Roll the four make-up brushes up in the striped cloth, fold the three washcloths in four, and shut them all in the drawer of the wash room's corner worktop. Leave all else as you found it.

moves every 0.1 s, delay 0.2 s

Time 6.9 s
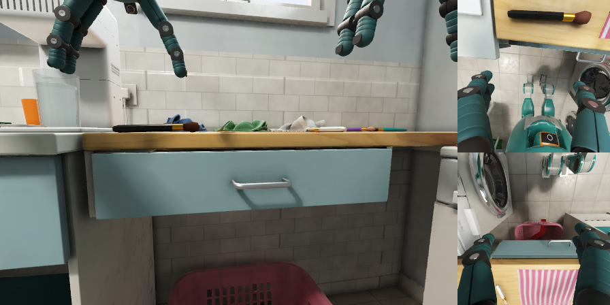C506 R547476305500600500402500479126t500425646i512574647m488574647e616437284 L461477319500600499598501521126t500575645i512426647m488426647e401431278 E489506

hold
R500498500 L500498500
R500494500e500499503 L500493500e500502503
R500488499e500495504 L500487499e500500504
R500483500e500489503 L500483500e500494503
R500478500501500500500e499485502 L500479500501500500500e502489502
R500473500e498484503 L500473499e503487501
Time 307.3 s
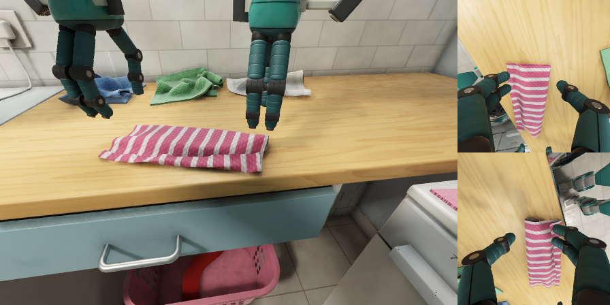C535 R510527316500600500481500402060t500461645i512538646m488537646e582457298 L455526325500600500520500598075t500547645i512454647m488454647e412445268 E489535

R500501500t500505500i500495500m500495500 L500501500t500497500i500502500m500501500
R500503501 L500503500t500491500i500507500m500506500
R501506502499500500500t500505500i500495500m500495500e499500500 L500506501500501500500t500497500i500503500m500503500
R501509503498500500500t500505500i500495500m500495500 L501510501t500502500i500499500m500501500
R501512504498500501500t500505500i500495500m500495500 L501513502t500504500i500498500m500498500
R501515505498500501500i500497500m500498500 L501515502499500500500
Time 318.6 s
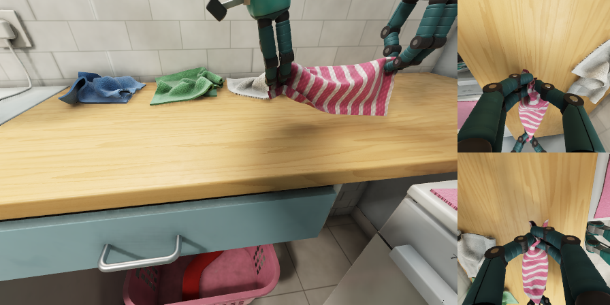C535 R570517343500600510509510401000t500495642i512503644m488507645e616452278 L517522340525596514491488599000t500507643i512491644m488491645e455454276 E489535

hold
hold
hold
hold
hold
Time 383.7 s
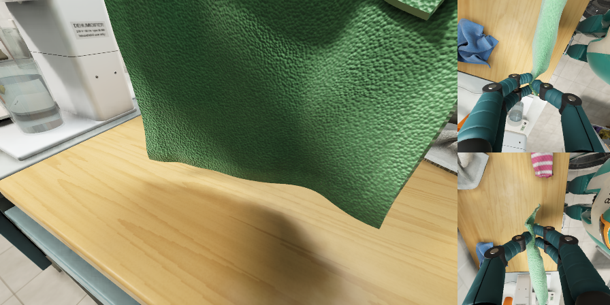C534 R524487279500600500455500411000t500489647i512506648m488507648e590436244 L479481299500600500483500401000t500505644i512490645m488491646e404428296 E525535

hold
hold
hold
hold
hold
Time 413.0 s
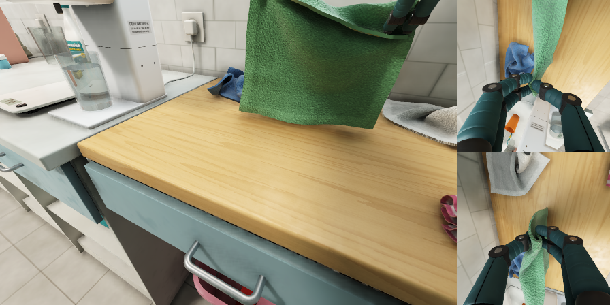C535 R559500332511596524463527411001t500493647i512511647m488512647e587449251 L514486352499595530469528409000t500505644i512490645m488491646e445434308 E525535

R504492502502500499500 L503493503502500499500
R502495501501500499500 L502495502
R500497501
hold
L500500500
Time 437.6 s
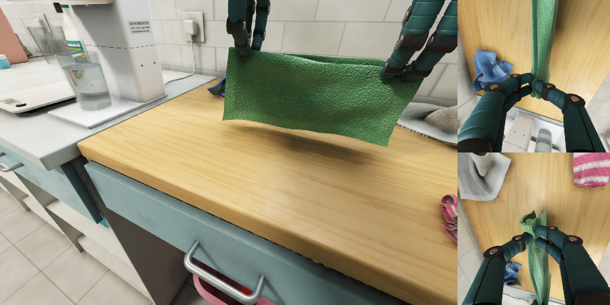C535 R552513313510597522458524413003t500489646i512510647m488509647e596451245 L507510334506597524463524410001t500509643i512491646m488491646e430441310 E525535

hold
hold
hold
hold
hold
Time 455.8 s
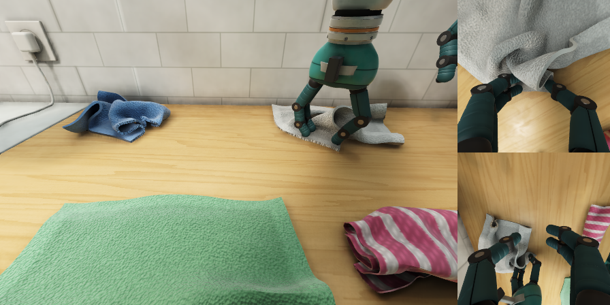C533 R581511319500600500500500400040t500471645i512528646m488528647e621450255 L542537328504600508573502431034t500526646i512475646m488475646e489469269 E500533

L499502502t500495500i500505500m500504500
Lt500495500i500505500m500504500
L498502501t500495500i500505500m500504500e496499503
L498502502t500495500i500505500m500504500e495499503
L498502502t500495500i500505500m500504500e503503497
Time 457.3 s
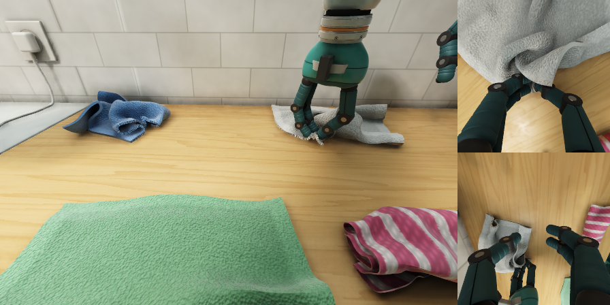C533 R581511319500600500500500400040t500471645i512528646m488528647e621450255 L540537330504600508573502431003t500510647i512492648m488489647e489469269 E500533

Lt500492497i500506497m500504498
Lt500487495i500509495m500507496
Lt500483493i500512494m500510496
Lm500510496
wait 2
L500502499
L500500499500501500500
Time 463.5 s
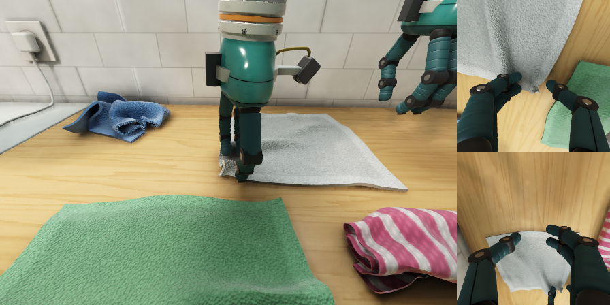C533 R566520325500600500499500400040t500471645i512528646m488528647e611454266 L501535304494600505517506402039t500529646i512473647m488473647e437449285 E500533

R491506504 L501486506500501499500
R490506504 L501488510499502499500e501493499
R490506504 L501493514499503499500
R490506504500501501500 L503497518499504499500
R491506504 L503500521498505499500
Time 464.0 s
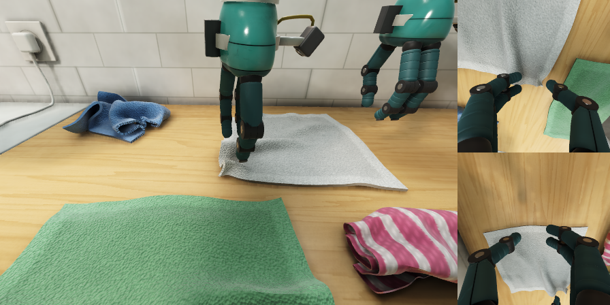C533 R560524327501600500498500400040t500471645i512528646m488528647e607457269 L502528307496600505516505401039t500529646i512473647m488473647e436445284 E500533

R491505504 L503502523498506499500
R491505504 L503503524499506498500
R492505503 L502503523499506498500
R493504503 L503503520499506499500
R495503502 L503502517499504499500
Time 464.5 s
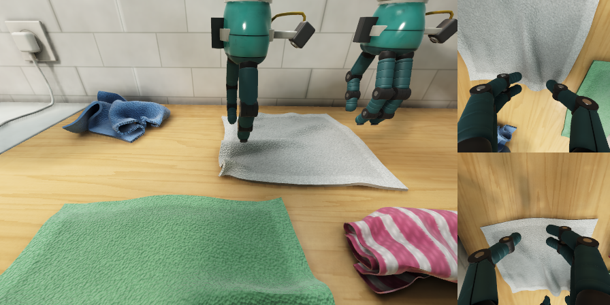C533 R555527329500600500497500400040t500471645i512528646m488528647e603459272 L503528319498600502506502400039t500529646i512473647m488473647e440450285 E500533

R497502501 L502501512499503499500
L500501507
R499501500
hold
hold
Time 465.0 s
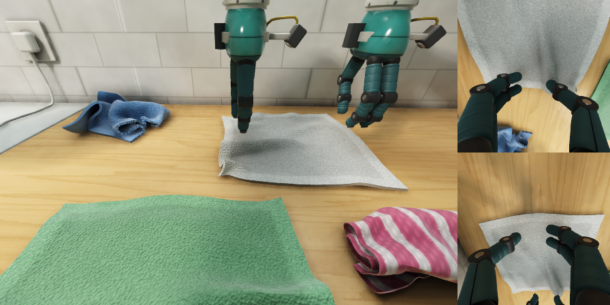C533 R552529330500600500497500400040t500471645i512528646m488528647e601460274 L504529327500600499499500400039t500529646i512473647m488473647e444454286 E500533

hold
R500501500 L500501500
R500502500 L500502500
R500504500 L499505499501500500500
R499507500499500500500 L499507498
R499510499 L498509498501500500500
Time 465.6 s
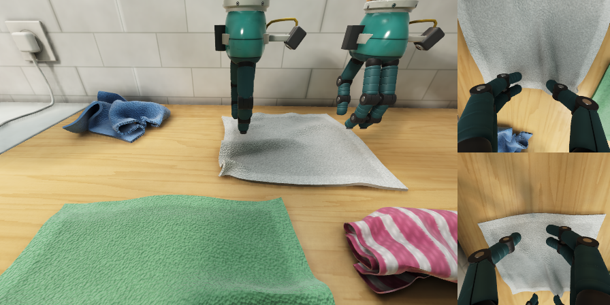C533 R552529330500600500498500400040t500471645i512528646m488528647e601460274 L504529327500600500499500400039t500529646i512473647m488473647e444454286 E500533

R499511499499499500500 L498511498
R500510499 L498511498501500500500
R500509500 L499509498
R500508500 L499507499
R500507500 L500507500
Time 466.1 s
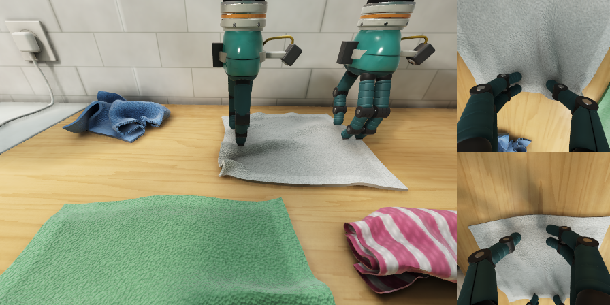C533 R552534330500600498498498400040t500471645i512528646m488528647e600463274 L503535326500600502499502400039t500529646i512473647m488473647e443456286 E500533

R500505500499499500500e498499501 L500505500
R500503500 L500504500
R500502500
Lt500499500
L500502500
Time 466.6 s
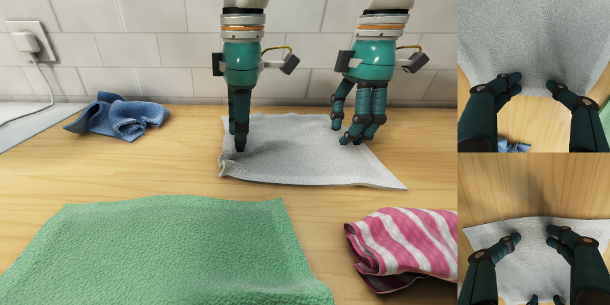C533 R552537330500600498499498400040t500471645i512528646m488528647e600464275 L503537325500600502499502400039t500529646i512473647m488473647e443458286 E500533

hold
Rt500500501
hold
Rt500504500i500496500m500496500 Lt500495500i500504500m500504500
Rt500505500m500495500 Li500505500m500505500
R500502500t500506500i500496500m500495500 Lt500494500i500505500m500505500
Rt500505500i500496500m500495500 Lt500495500i500505500m500505500
Rt500505500i500496500m500495500 Lt500495500i500505500m500505500
Rt500505500i500496500m500495500 Lt500495500i500505500m500505500
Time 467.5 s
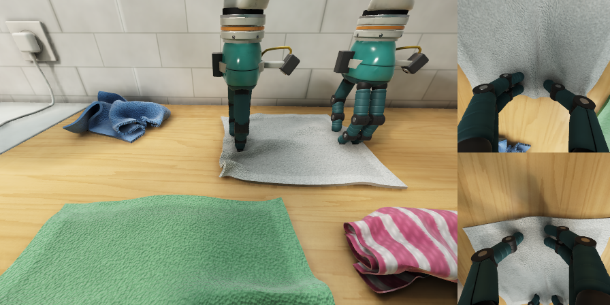C533 R552537330500600498499498400032t500475646i512524646m488524647e600464275 L503537326500600502499502400030t500524646i512477647m488477647e443458286 E500533

Rt500505500i500496500m500495500 Lt500495500i500505500m500505500
Rt500505500i500496500m500495500 Lt500495500i500506500m500505500
Rt500505500i500496500m500495500 Lt500495500i500506500m500505500
Rt500505500i500496500m500495500 Lt500495500i500506500m500505500
Rt500505500i500496500m500495500 Lt500495500i500506500m500505500
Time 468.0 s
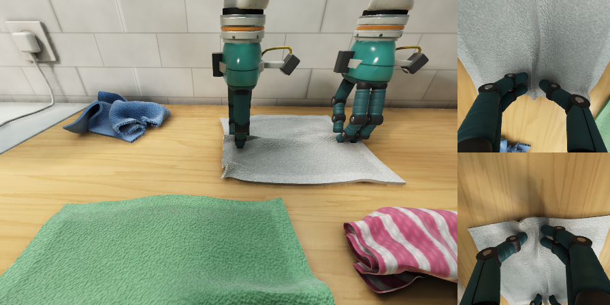C533 R552537330500600498499498400019t500482646i512519646m488518647e600464275 L503537326500600502499502400017t500517646i512484647m488483647e443458286 E500533

Rt500505500i500496501m500494500 Lt500494500i500506500m500505500
Rt500505500i500496501m500494500 Lt500494499i500507499m500506499
Rt500505500i500495500m500494500 Lt500494499i500507499m500506499
Rt500505500i500494500m500494500 Lt500498499i500507499m500507499
Rt500506500i500494500m500493499 Li500507499
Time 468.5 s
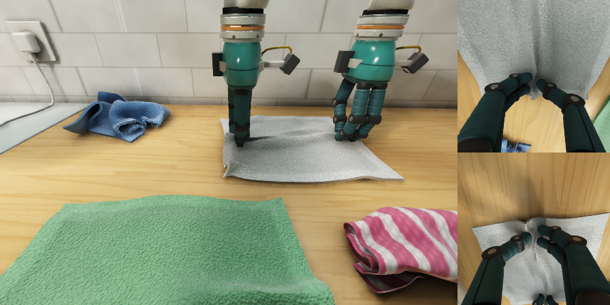C533 R552537330500600498499498400008t500488646i512514647m488511647e600464275 L503537326500600502499502400007t500512646i512490647m488487647e443458286 E500533

Rt500501500i500494500m500497499 Li500507499m500502499
Rt500501499i500493499 Lt500497499i500503499m500503499
Ri500492499 Lt500492497i500506497m500506497
Rt500508497i500495497m500493497 Lt500488495i500509495m500510496
Rt500513495i500492496m500489496 Lt500486493i500512494m500512495
Rt500517492i500489494m500486494 Lt500487494
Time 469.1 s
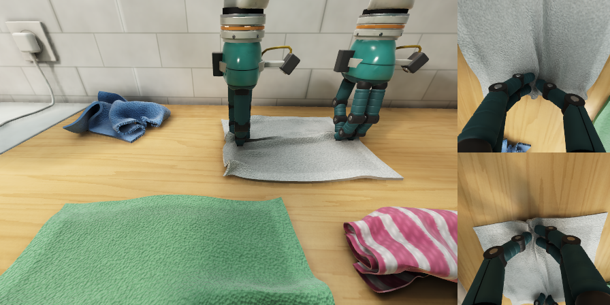C533 R552537330500600498499498400004t500488646i512508648m488510648e600464275 L503537326500600502499502400002t500511646i512494647m488490647e443458286 E500533

Rt500516493
hold
R501503500
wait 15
R501502500500501499500 L499501500
R501500500 L499499500
R501496500501500500500 L500495500
R502491500502500500500 L500491501
R502488500502501500500 L501488501501500500500i500511495
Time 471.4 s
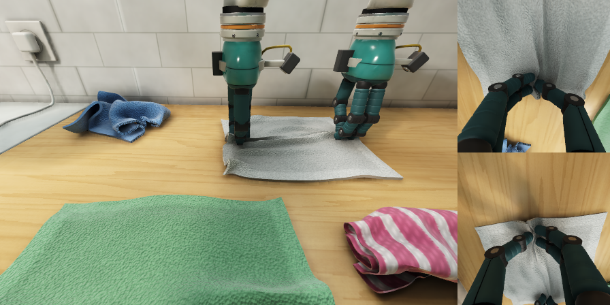C533 R552537330500600498499498400002t500491646i512509647m488510647e599464275 L503537326500600502499502400000t500510645i512494647m488492646e442458286 E500533

R502487500502501500500 L501487501501499500500
R502487500 L501487501
R502487501501501500500 L501487502
R503487500501501500500 L502487502
R504486500502500500500 L502486502501499500500
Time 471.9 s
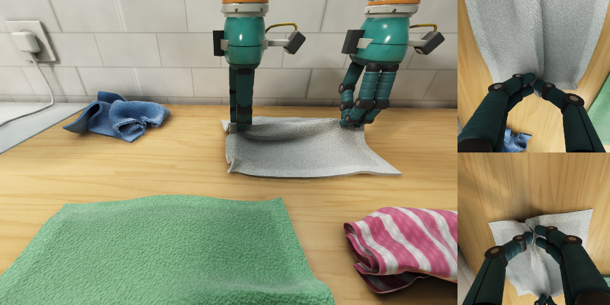C533 R552530330500600501498501400002t500491646i512509647m488509647e602460273 L504530326500600503500503400000t500510645i512494647m488493646e442454286 E500533

R504485501502500500500 L503485502
R505484501502500500500 L504484502502500501500
R507483501502500500500 L507484502502500502500
R510482501502500500500 L509482502502500501500
R512482501503499500500 L510482503502500501500
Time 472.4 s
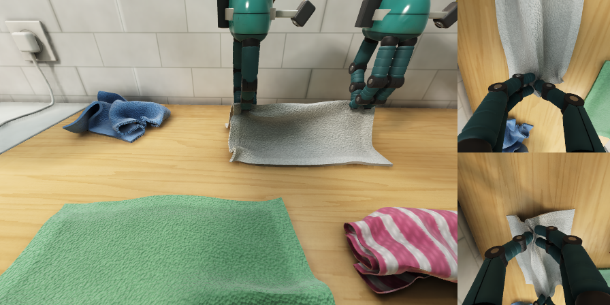C533 R555521330500600505498505400002t500490646i512509647m488509647e604456271 L506521327499600506501506400000t500510645i512494647m488493646e444449285 E500533

R512482501503499500500e508488492 L511483503503500501500
R513484501502500499500 L512484503503500501500
R513486502502500500500 L512485504503500501500
R514489502503499500500 L513489503502501502500
R514491502 L513491504502500502500
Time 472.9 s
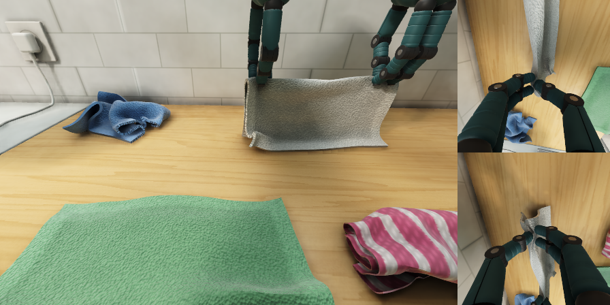C533 R561512331500599510498510401002t500490646i512509647m488509647e609451267 L512511329498599511501511401000t500509645i512494647m488494645e450445284 E500533

R514492502502500500500 L514492503503500501500
R514493502503500500500 L514493503503500501500
R516494502503499499500 L514494504503500501500
R516495502502499499500 L515495503502501501500
R516496502502500500500 L515497503502500501500
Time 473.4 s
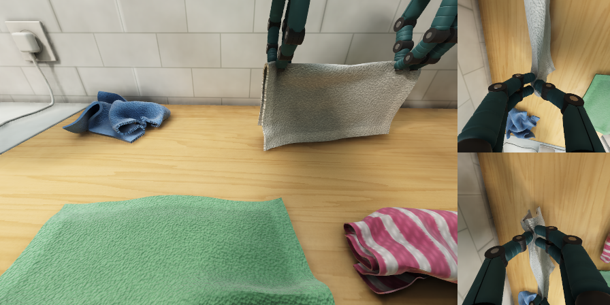C533 R569507332500599515500515401002t500490646i512509647m488509647e613449263 L519507331495599515500515401000t500509645i512494647m488494645e459443282 E500533

R515498502502500500500 L514498503502500501500
R511499502 L510499503502500501500
R507500501501500500500 L506500502
L502500501
R501500500
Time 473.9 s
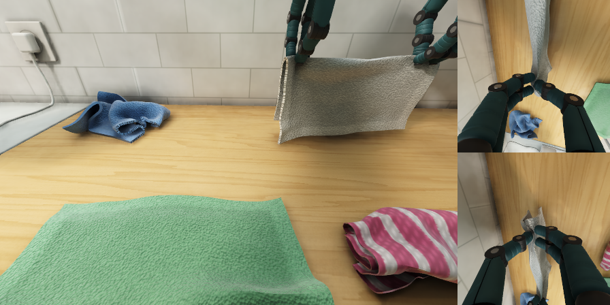C533 R576505334500598518500518402002t500490646i512509647m488509647e616449260 L526505333494598519499519402000t500509645i512494647m488494645e469444279 E500533

hold
hold
hold
hold
hold
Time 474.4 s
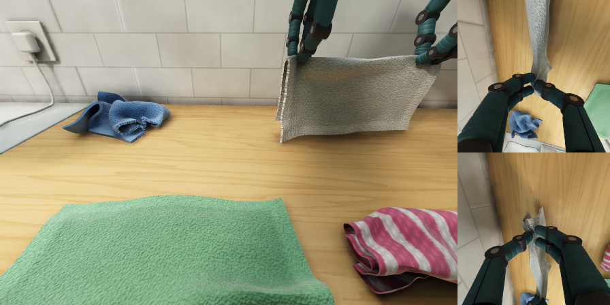C533 R576505333500598519500519402002t500490646i512509647m488509647e617449259 L527505333494598519500519402000t500509645i512494647m488494645e470444278 E500533

hold
hold
hold
hold
hold
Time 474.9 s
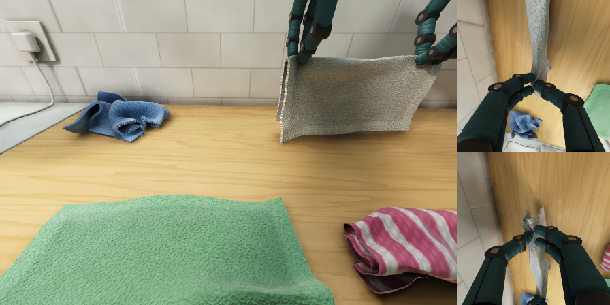C533 R576505333500598519500519402002t500490646i512509647m488509647e617449259 L527505333494598519500519402000t500509645i512494647m488494645e470444278 E500533

hold
hold
hold
hold
hold
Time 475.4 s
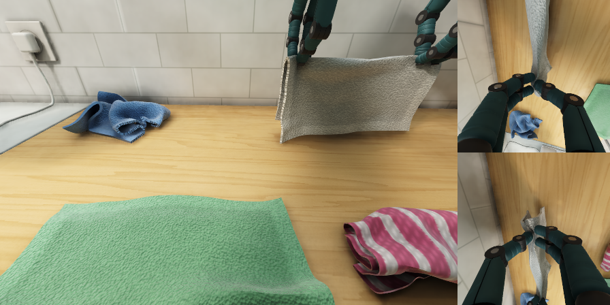C533 R576505333500598519500519402002t500490646i512509647m488509647e617449259 L527505333494598519500519402000t500509645i512494647m488494645e470444278 E500533

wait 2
R501501499 L501501498
R502502496501500500500 L502502496501500501500
R503504493 L503503494
R505505490502500500500 L503504491502501500500
R505506489 L504506488
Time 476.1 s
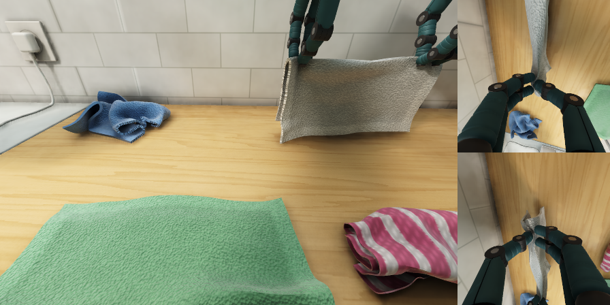C533 R577505333500598519500519402002t500490646i512509647m488509647e618449258 L527505333493598519500519402000t500509645i512494647m488494645e470444278 E500533

R505507488502500500500 L504507487502500500500
R504509487502500500500 L503508487502500500500
R504509487502500500500 L503508487502500500500
R504509487502500500500 L503509487e498495500
R503510487502500500500e507497488 L502510487501500500500e498495500
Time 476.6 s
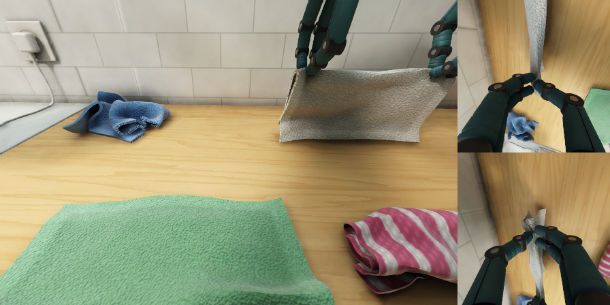C533 R579509327500597523500523403002t500490646i512509647m488509647e623449252 L529509326493597523499523403000t500509645i512494647m488494645e467443279 E500533

R503511487 L502511487502500500500e497498500
R502510487502500500500 L502510486502500500500
R502513486502500500500 L501513486501500500500
R503514486502500499500 L501514486502500500500
R502513487502500500500 L502514486
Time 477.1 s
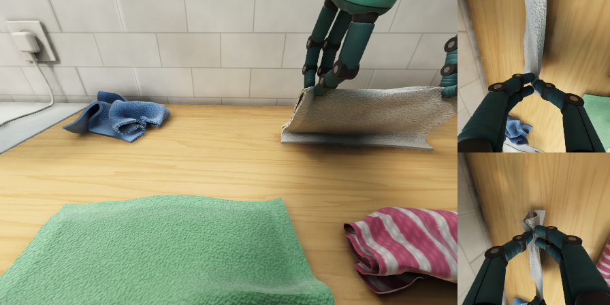C533 R580514320500597526501526403002t500490646i512509647m488509647e627448246 L531513320493596526499526404000t500509645i512494647m488494645e466441279 E500533

R502513486502500500500 L501514486502500500500
R502513486 L501514485
R502513486502500500500 L501513485501501500500
R502513486 L501513486501501500500
R502513486501500500500 L501513486502500500500
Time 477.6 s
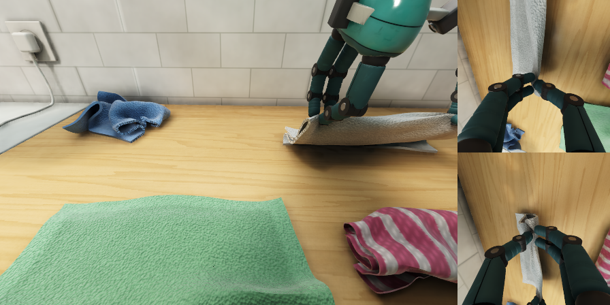C533 R581522312500596529501529404001t500490646i512509647m488508647e630450240 L532522311493595530499530405000t500509645i512494647m488494645e466442279 E500533

R501512486501500500500 L501513485
R502512486501500500500 L501512486
R502512486501500500500 L500513486501500500500
R501512486501500500500 L500513485
R501511487501500499500 L501512486501500500500
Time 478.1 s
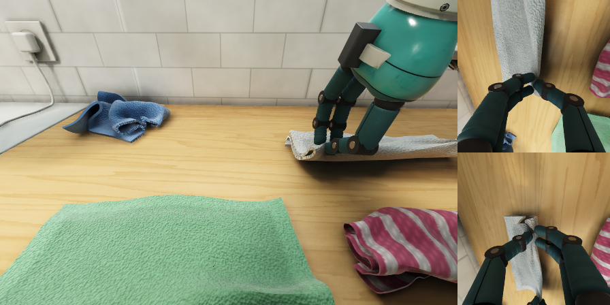C533 R582529304499595532501532405001t500490646i512508647m488508647e633450234 L532529304494595532499532405000t500509645i512494647m488494645e468443279 E500533

R502510488501500499500 L500511488
R501508491501500500500 L500508491
R501505494 L500505494
L500502497501500501500
hold
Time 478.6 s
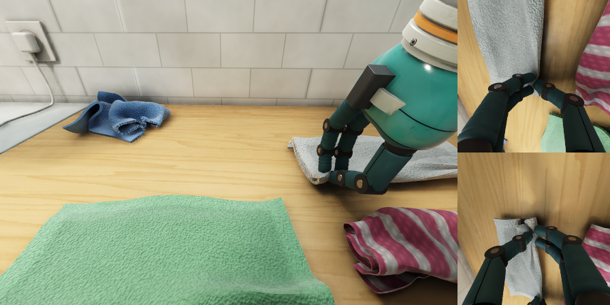C533 R582535297500594534501534406001t500490646i512508647m488508647e634451231 L533535297494594534498534406000t500509645i512494647m488494645e470445278 E500533

L499500500500500500500
L499500501
hold
Ri500489496m500488495 Lm500507497
R500499500499500500500t500508495i500496497m500496497 L500499500498500500500t500496497i500504497m500501499
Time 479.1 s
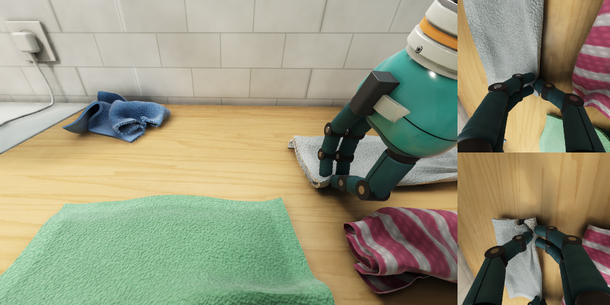C533 R582535296500594534501534406001t500490646i512508647m488508647e634451230 L533535296494594534498534406000t500509645i512494647m488494645e471445278 E500533

R500499499497500500500t500493498i500510499m500509499 L500499499497500500500t500508500i500490499m500489501
R500498500497500500500t500482499i500518500m500518500 L499498499497500500500t500517501i500481499m500482501
R500498500497500500500t500481500i500519501m500519500 L500498500497500500500t500518501i500480500m500482501
R499498499496500500500 L501498500496500500500t500512501i500487501
R499499499496500500500t500495500i500505500m500506500 L500499499496500500500t500504500m500495500
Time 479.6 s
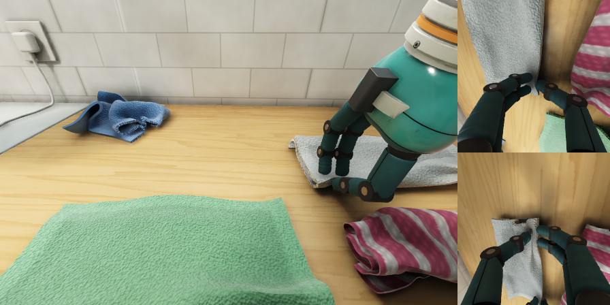C533 R583535296500595531501531405015t500483645i512516646m488516646e634451231 L533535296493595531498531405013t500516645i512486646m488485646e470445279 E500533

R500499499497500500500 L500499499497500500500i500499500
R500499499497500500500 L500498499497499500500
R500498499497500500500 L500498499497500500500
R499498500497500500500 L500499500497500500500
R500498500497500500500 L500498500497500500500
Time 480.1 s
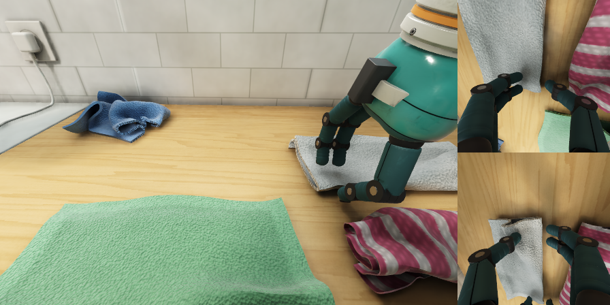C533 R583534295500597525501525403040t500471645i512528647m488528647e634451232 L533534295493597525499525403036t500527645i512474647m488474646e469446279 E500533

R500497500498500500500 L500496500498500500500
R500492500497500500500 L500491500497500500500
R500488500496500500500 L500487500496499500500
R499484499495500500500 L499483500495499500500
R498481500494500500500 L496481500494500500500
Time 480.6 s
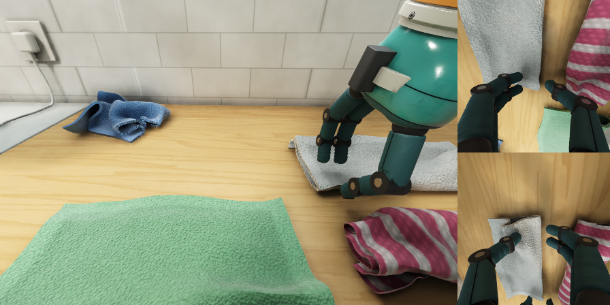C533 R583532295500598519501519402040t500471645i512528646m488528647e633450234 L533532295493598519499519402036t500527645i512474646m488474646e468446280 E500533

R494480501494500500500 L490482503494500500500
R490482502495500500500 L481486506496499501500
R485485504 L471490509498499502500
R481487505499501500500e492496515 L463492510499499502500
R477487505 L459494512500499502500
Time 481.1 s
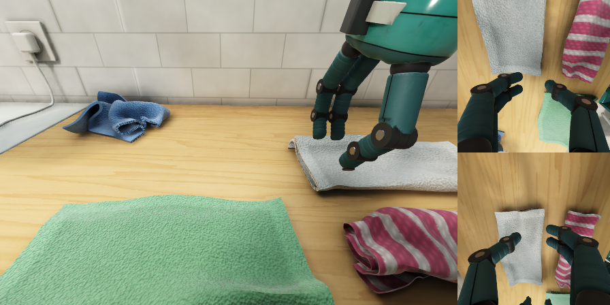C533 R580522295500600510501510400040t500471645i512528646m488528647e631448237 L528523296493599510500510401036t500527645i512474646m488474646e461443281 E500533

R476487506 L458495513
R476489505 L458495512500499502500
R476488505 L458494512e467490499
R477488505 L458495512500499502500
R477489505 L458495512500499502500
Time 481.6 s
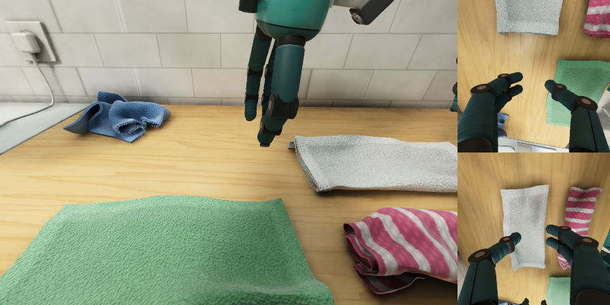C533 R570516298500600509500509400040t500471645i512528646m488528647e626447246 L508520302490599510501510400036t500527645i512474646m488474646e442439283 E500533

R480489505 L458494513501499503500
R484492504 L457494513
R490496503 L459495512500499502500
R495498501 L460495512500499502500
L465496510500499502500e477495491
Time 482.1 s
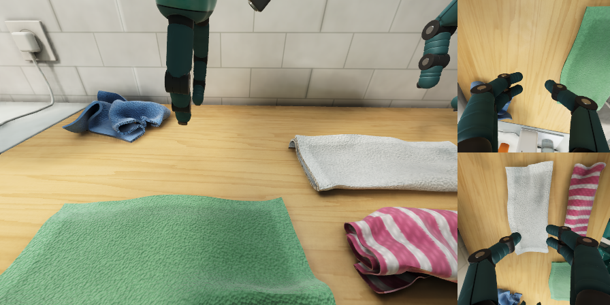C533 R557509301501600509500509400040t500471645i512528646m488528647e620446255 L483516309486598510503511401036t500527645i512474646m488474646e424435280 E500533

R500499500 L471496508501499502500
L482497505
R500500500 L491499503
L497500502
L499500501
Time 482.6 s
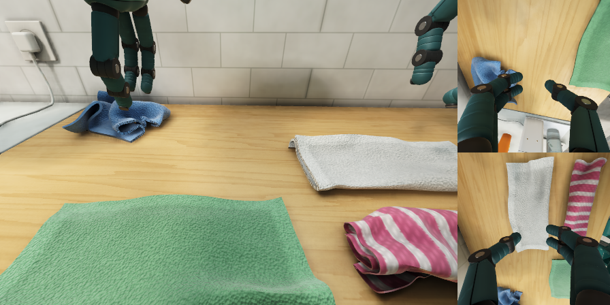C533 R556508301501600509500509400040t500471645i512528646m488528647e619446256 L465514314483598511504512401036t500527645i512474646m488474646e412433276 E500533

hold
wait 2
Lt500505500i500495500m500495500
L499501502501498500500t500513500i500487500m500487500
L496502505503496500500t500520500i500480500m500480500
L494504507505494500500t500522500i500477500m500477500
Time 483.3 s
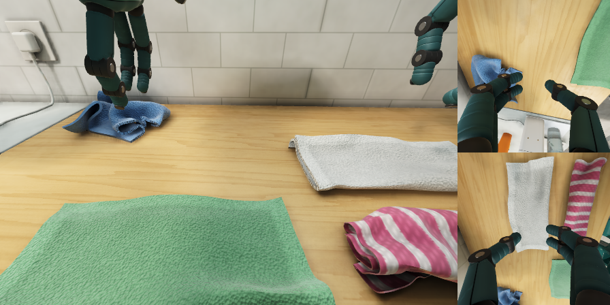C533 R556508301501600509500509400040t500471645i512528646m488528647e619446256 L464514314483598511504511401037t500528645i512473647m488473647e411434275 E500533

L492505509506492499500m500484500
L491506511507490499500
L490506512508490500500
L490506512508490500500
L490506512508489499500
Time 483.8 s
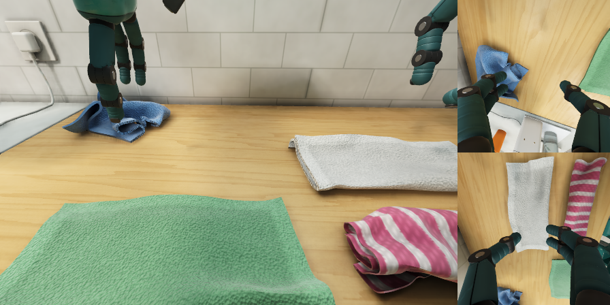C533 R556508301501600509500509400040t500471645i512528646m488528647e619446256 L461516319482597518517521404088t500553645i512448647m488448647e409434275 E500533

L490506512508489499500
L490506512508490500500
L490507512508490500500
L491507512509490499500
L491506512508490499500
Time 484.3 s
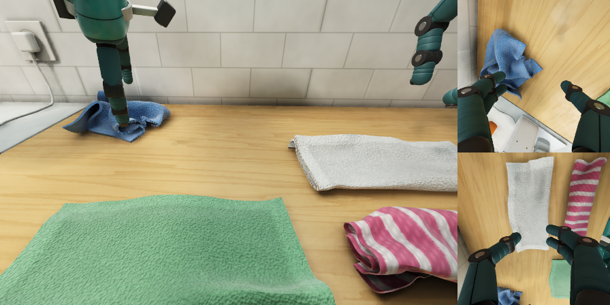C533 R556508301501600509500509400040t500471645i512528646m488528647e619446256 L455519326477593528535535413089t500554645i512447647m488448647e408436275 E500533

L491506511507490500500
L492507510507491500500
L493508508505494500500
L494509507503497500500
L495509505
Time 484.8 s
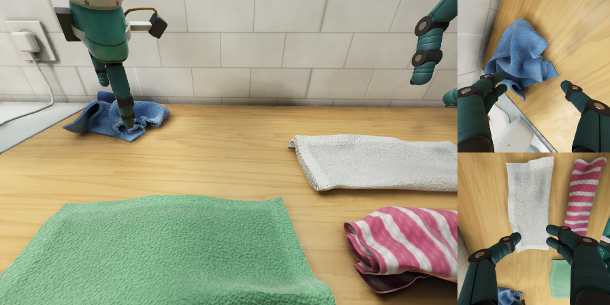C533 R556508301501600509500509400040t500471645i512528646m488528647e619446256 L450523332472589537551546427089t500554645i512447647m488448647e408439276 E500533

L497510503e502503501
L497509503
L497508504
L498508503
L498505503
